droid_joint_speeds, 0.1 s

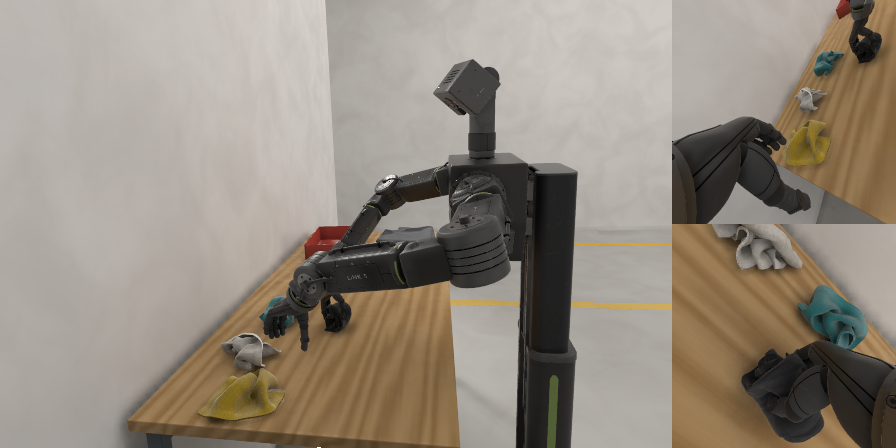R joints 77 41 -115 97 55 -52 74, 477 -172 44, -35 0 -94, 94 0 -35, 32, tips 13 24 103, 18 79 106, 3 58 105, -11 65 103, -23 75 92. L joints 64 89 -79 112 96 -36 -18, 459 355 222, 7 -5 -100, -82 57 -8, 66, tips 12 0 104, 18 -78 105, 4 -79 105, -11 -79 102, -23 -80 90. Torso joints 812. Base. Camera 154 1256 676, 21 -95 -22, -98 -20 -6

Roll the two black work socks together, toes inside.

[0.00, -0.21, 0.06, -0.51, 0.85, -0.15, -0.71, 0.78, 0.000, 0.000, 0.000, 0.000, 0.000, 0.000, 0.000, 0.000, 0.000, 0.000, 0.000, 0.000, 0.000, 0.000, 0.000, 0.00, 0.00, 0.00, 0.00, 0.00, 0.00, 0.00, 0.18, 0.000, 0.000, 0.000, 0.000, 0.000, 0.000, 0.000, 0.000, 0.000, 0.000, 0.000, 0.000, 0.000, 0.000, 0.000, 0.000, 0.000, 0.000, 0.00]
